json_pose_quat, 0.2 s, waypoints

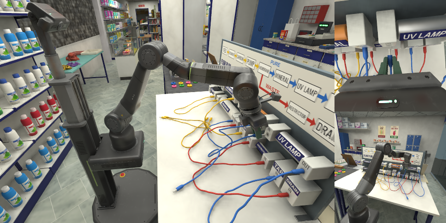R 680 -299 212, 40 0 -92, 0 -100 0, 12. Base. Camera 305 -789 635, 4 86 -51, 100 -7 -5
{"arm": {"position": [0.680, -0.299, 0.212], "rotation": [0.000, 0.979, -0.001, 0.205], "gripper": 0.012}, "base": [0.000, 0.000, 0.000]}

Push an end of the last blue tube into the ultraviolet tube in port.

{"arm": {"position": [0.680, -0.298, 0.212], "rotation": [0.000, 0.979, -0.002, 0.205], "gripper": 0.000}}
